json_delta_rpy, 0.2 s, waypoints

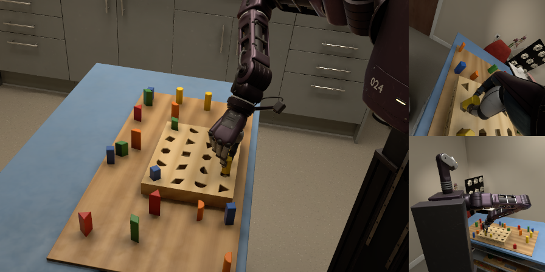R 323 -187 86, 0 1 -100, 82 57 0, 8, tips 13 24 105, 13 51 105, 6 38 53, -8 35 48, -18 35 43. Base. Camera 676 475 675, -33 -75 -58, -93 35 8

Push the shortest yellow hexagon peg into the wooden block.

{"arm": {"position": {"x": 0.1, "y": -1.5, "z": -0.4}, "grip": 0.00, "thumb": {"thumb_x": 1.0, "thumb_y": 11.5, "thumb_z": -3.2}, "index": {"index_x": 1.9, "index_y": -11.0, "index_z": -3.6}, "middle": {"middle_x": -0.1, "middle_y": -0.5, "middle_z": 0.7}, "ring": {"ring_x": -0.1, "ring_y": 0.1, "ring_z": -0.2}, "little": {"little_x": 0.2, "little_y": 0.1, "little_z": 0.1}}}
